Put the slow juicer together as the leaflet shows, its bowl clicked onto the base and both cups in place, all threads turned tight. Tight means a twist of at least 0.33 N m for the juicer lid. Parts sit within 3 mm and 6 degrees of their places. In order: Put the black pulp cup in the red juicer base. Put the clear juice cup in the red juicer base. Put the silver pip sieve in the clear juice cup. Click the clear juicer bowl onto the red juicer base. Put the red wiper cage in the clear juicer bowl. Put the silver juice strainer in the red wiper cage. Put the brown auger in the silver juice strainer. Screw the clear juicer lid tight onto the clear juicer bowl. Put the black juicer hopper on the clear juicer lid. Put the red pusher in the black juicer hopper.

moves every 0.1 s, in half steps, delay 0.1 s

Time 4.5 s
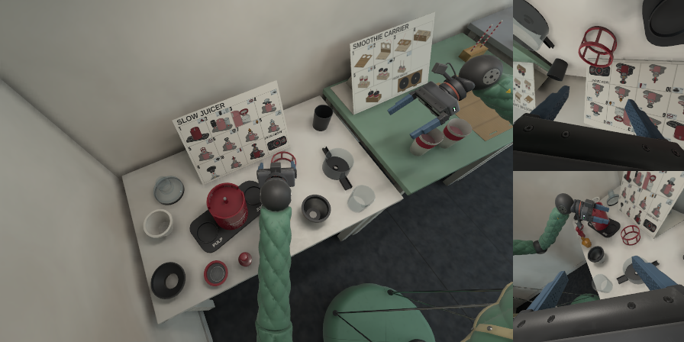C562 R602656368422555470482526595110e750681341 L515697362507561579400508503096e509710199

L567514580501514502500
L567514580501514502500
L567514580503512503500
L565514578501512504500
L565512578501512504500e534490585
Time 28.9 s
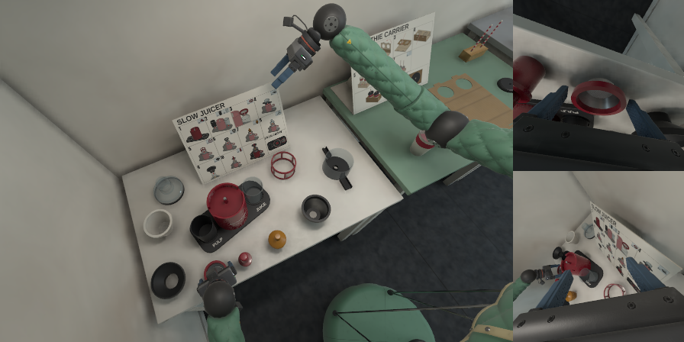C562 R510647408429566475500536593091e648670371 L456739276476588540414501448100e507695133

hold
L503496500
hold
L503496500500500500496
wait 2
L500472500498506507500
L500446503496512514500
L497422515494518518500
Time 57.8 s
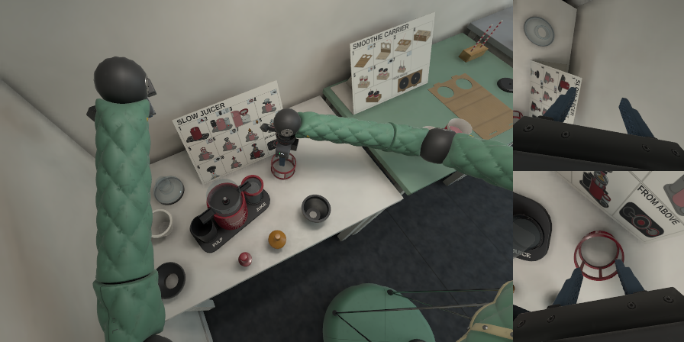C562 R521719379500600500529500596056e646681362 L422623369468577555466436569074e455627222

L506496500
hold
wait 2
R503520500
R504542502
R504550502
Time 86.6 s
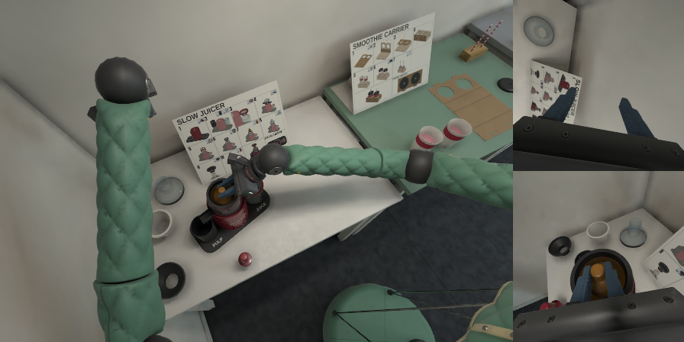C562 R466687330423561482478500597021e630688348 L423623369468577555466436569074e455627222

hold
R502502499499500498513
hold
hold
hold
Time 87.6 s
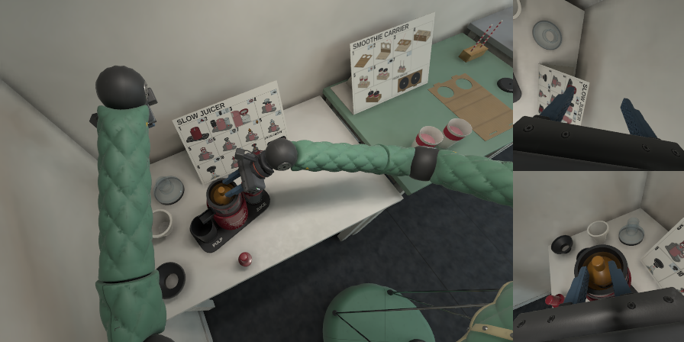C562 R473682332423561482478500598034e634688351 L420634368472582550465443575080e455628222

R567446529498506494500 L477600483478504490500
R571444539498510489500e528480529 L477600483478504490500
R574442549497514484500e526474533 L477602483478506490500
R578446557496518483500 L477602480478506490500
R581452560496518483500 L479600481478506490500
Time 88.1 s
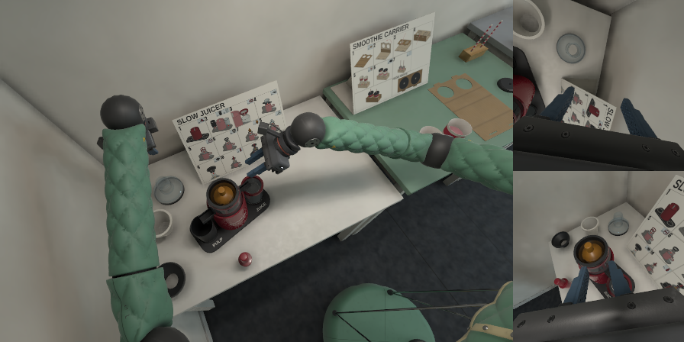C562 R492667342427567488487504599034e645684360 L413663364483593533465463586080e457633224

R583464563496518483500 L477600483477506491500
R586476566496520483500 L477600483477506491500e531520566
R590488567496520480500 L477600483478506490500
R592496566496518480500 L479600481478506490500
R589502566496518483500 L479598481479504491500
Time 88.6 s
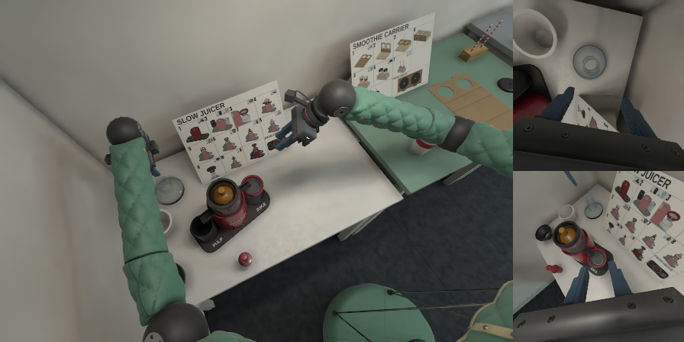C562 R515661360438579497507509599034e659676370 L406692359495599513468486594080e462638234

R588506564496518483500 L481598484482504494500
R577506555497514484500e545490509 L490584488486504496500
R559504541498510489500e531494505 L496562493493502498500
R537502524499508493500 L500536494497500500500
L503512495
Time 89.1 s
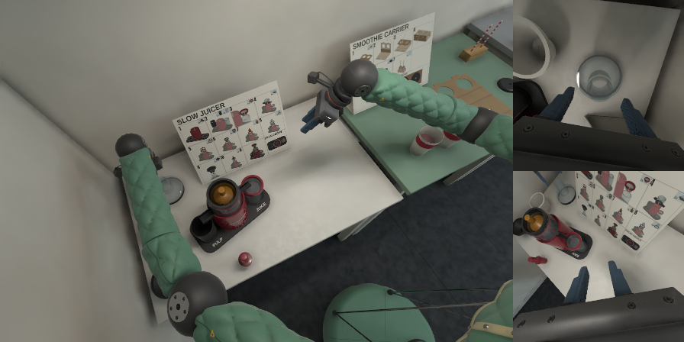C562 R534663375449586502521510597034e675672374 L402715356500600500471500596080e470641248

hold
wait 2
R503498500 L504496499
hold
R503498500
hold
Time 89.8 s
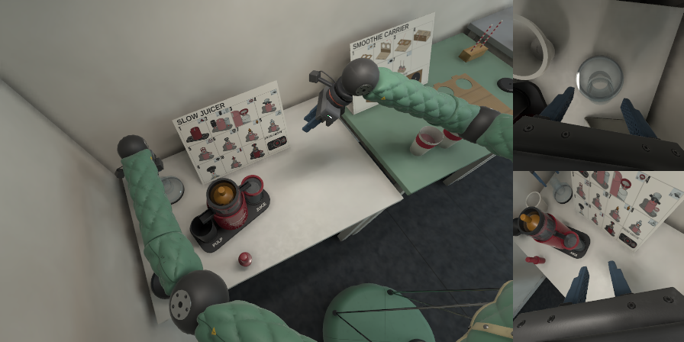C562 R535663375450587503522510597034e676671375 L402716356500600500471500596080e470642249

hold
L502516499
L500540500
L503552500
L506550498
L506538495
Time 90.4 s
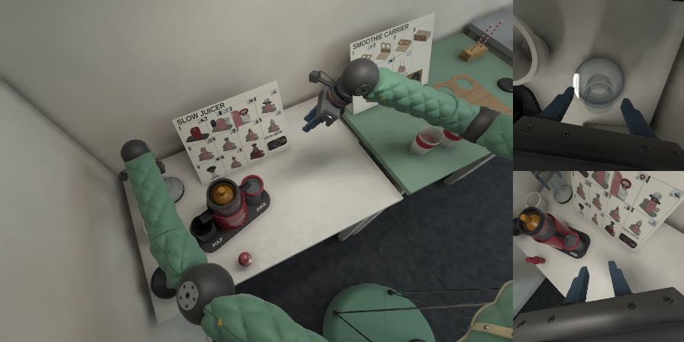C562 R535663375450587503522510597034e676671375 L401724357500600500471500596080e474643254

L506524495
L508508493
R503498497
L506494495502500499500
L506492495502500499460
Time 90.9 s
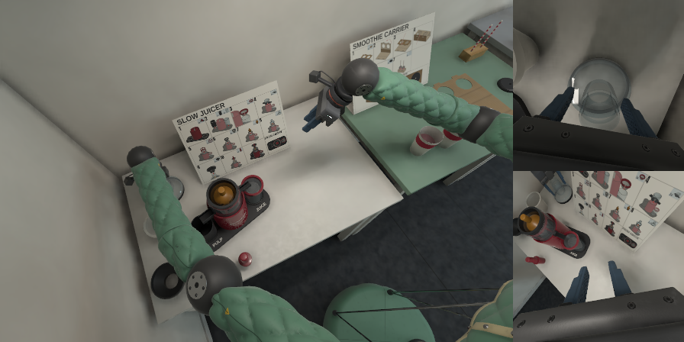C562 R535663375450587503522510597034e676671375 L401732356500600500471500596080e477645257

L507492496500500500460
L506494495501500502460
L509492495
L506494492500500500500
hold
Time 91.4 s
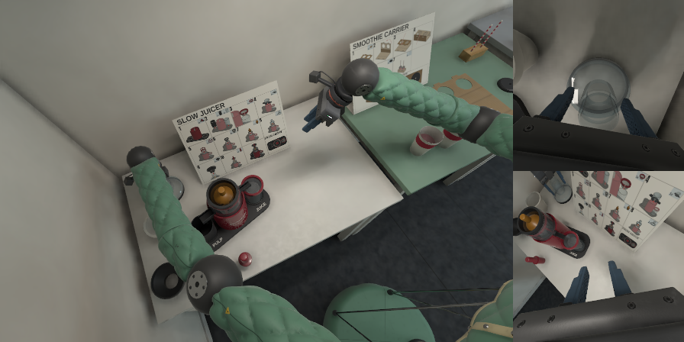C562 R535664376450587503522510597034e676671374 L401732357500600500471500596080e477645257

L509492495500500500460
L508492493500500500490
L508492493500500500490
L509492492501500502490
hold
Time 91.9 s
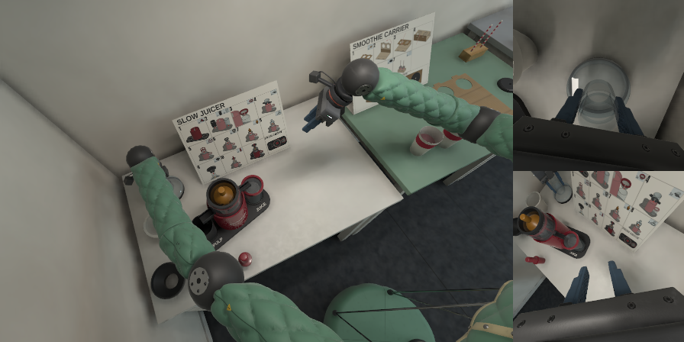C562 R535664375450587503522510597034e676671374 L401732357501600500471500596053e478644259

hold
hold
hold
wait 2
L506492495
L505492493
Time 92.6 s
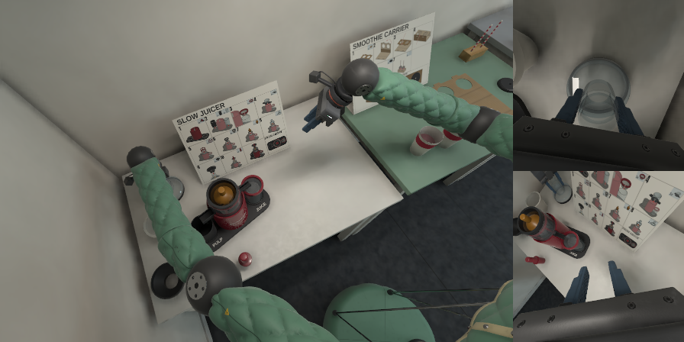C562 R535664375450587503522510597034e676671374 L401732357500600500471500596053e477645257

hold
L506492495
hold
hold
L506470495500492500500
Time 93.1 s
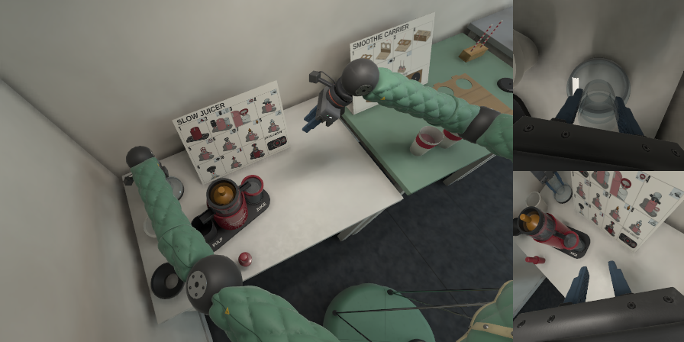C562 R535664375450587503522510597034e676671374 L401732357500600500471500596053e477645258

L509444495500484500500
L516420491500478500500
L526406488500472500500e484490472
L535398486502468499500e482494470
L542402485502468499500
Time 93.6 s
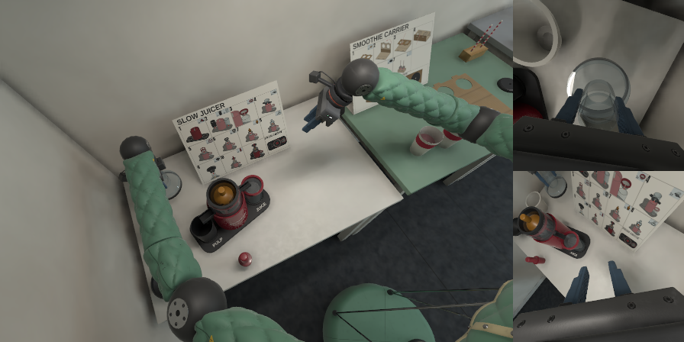C562 R535663375450587503522510597034e676671374 L405713355500600500453500588053e469643246

L544400483500468500500
L544400483499470498500
L542400485500470497500
L544400483502468499500
L548400482500466500500
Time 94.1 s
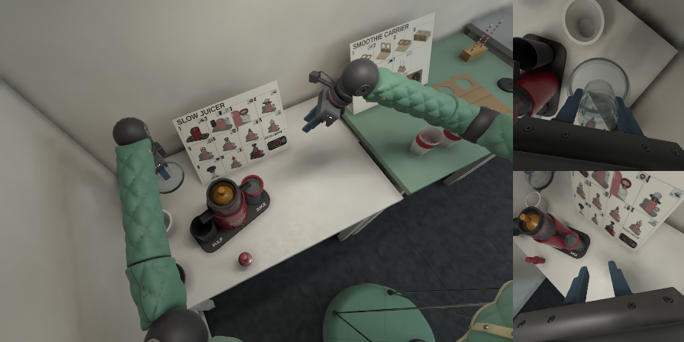C562 R535664375450587503522510597034e676671374 L416687351500600501429499570053e462640232

L550402481499466498500e496486501
L561412479499466498500e499496498
L570426474499464498500e498500491
L580444470500464500500e489482478
L592458466500464500500e481464466
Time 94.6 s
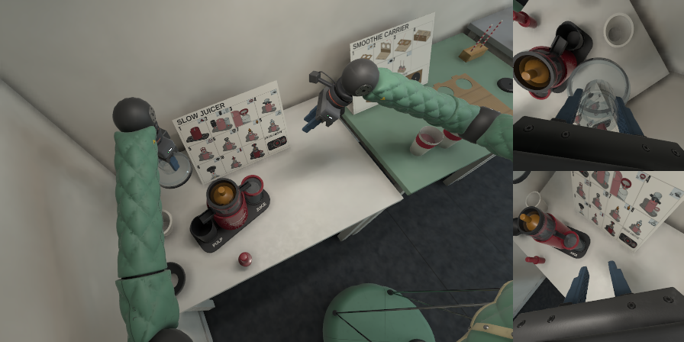C562 R535664375450587503522510597034e676672374 L431665344499600501410499543053e458637223

L598476460500464497500e484474466
L601492461500466497500e489486469
L602502459499468498500e495498476
L598508463499470498500e501514483
L579528472500476497500
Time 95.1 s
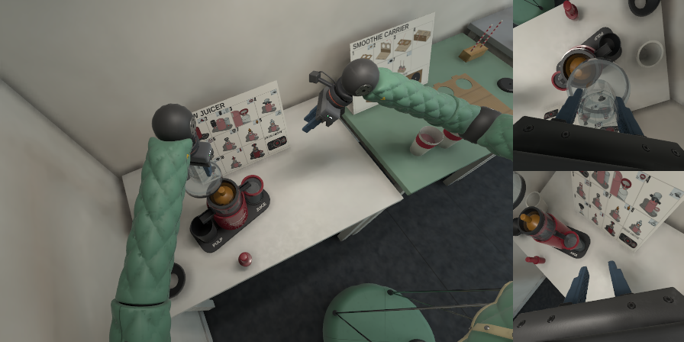C562 R535663375450587503522510597034e676671374 L457661334499600501401499512053e453631210

L557544480500484497500
L532550488499490498500
L512544495
L504524499
hold
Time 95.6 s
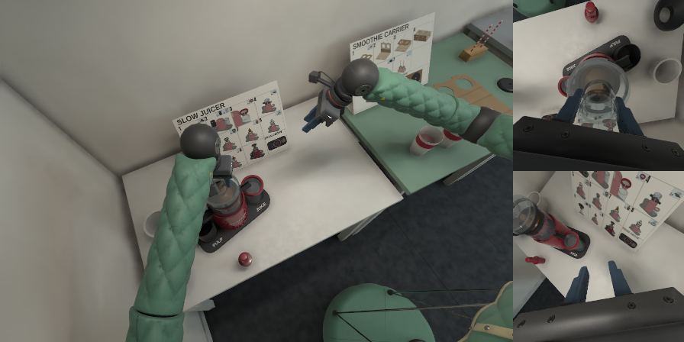C562 R535664375450587503522510597034e676671374 L467673330500600500400500501053e455637205

hold
hold
hold
L506508500501500504500
L510520502501500510500
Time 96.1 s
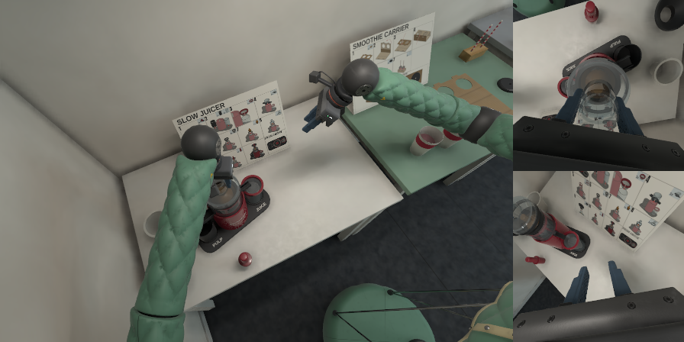C562 R535664375450587503522510597034e676671374 L467674330499600500400499501053e455638205

L510520499501500510500
L507512499501500507500
L503506500
L503502500
L499500498
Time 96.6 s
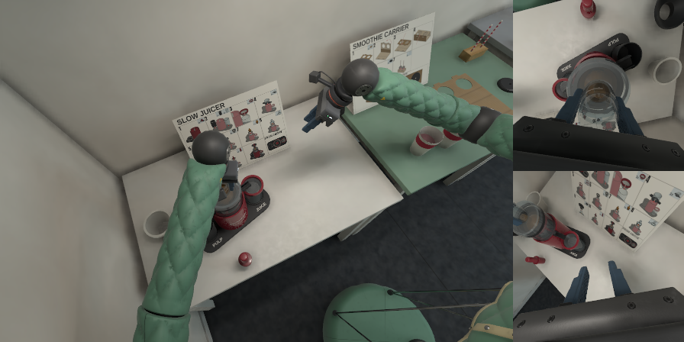C562 R535664375450587503522510597034e676671374 L468679330493600501400493501053e455639205

L496500498
hold
L500500500500500497500
L500502500500500494500
L502504499500500494500
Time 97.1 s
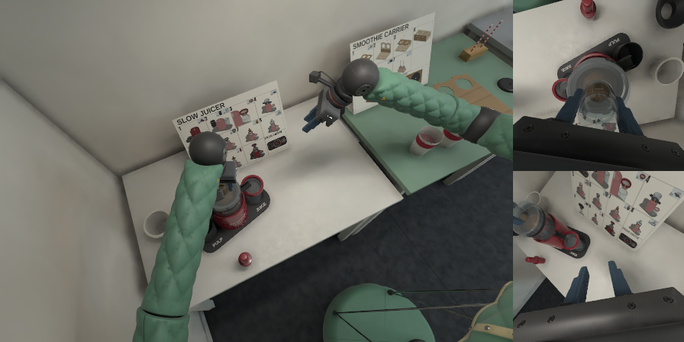C562 R535664375450587503522510597034e676671374 L467680330496600501400496501053e455640205

L502506499500500494500
L504508499
L504504499
hold
L502498499500500500500
hold
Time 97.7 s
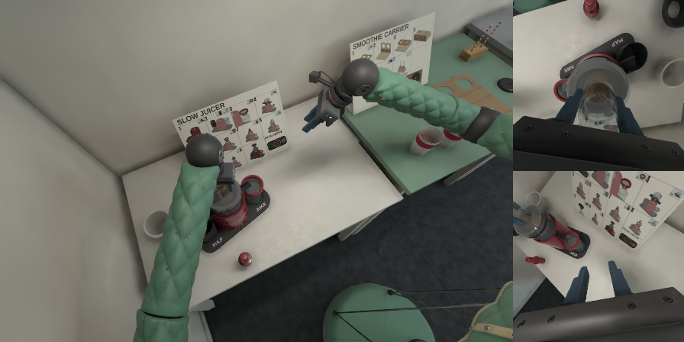C562 R535664375450587503522510597034e676671374 L467682330500600501400500501053e456641204

L502498499500504500500
L502498499500526500500
L503498497500550500500
L503498497500574500500
L503498497500592500500
L503498497500602500500
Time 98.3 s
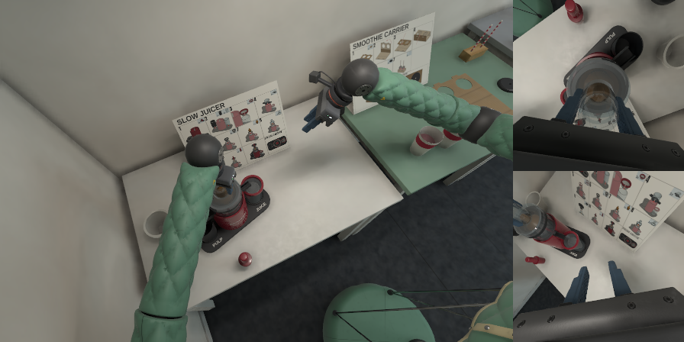C562 R535664375450587503522510597034e676671374 L467682330500600501407500536053e455639204

L503496497500602500500
L503496497500602500500
L503494497500592500500
L503494497500576500500
L503494497500560500500
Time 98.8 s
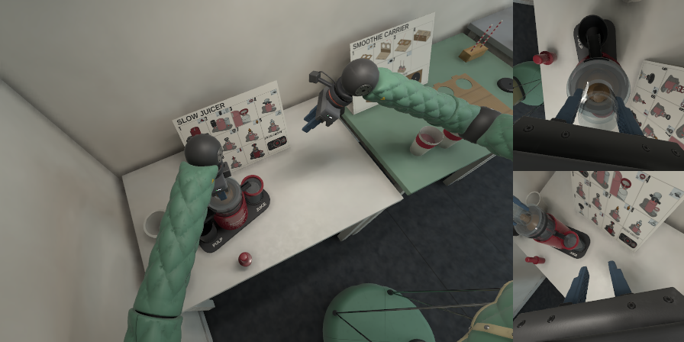C562 R535664375450587503522510597034e676671374 L467682330501600500474500596053e453634204

L503492497500544500500
L503492497500532500500
L503492497500518500500
hold
hold
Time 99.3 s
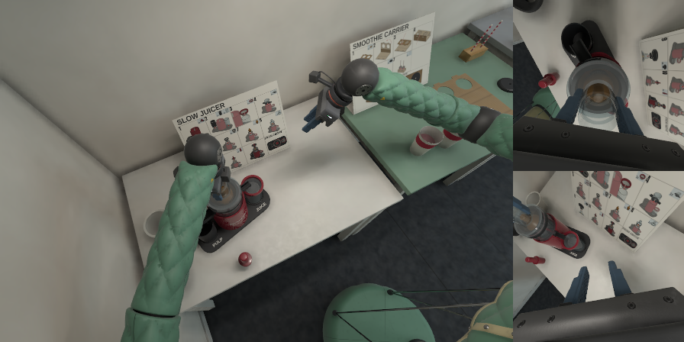C562 R535664375450587503522510597034e676671374 L467682330501600500508500600053e453633204

L503494497500508500514
hold
hold
hold
R499498498500500500494 L504494502
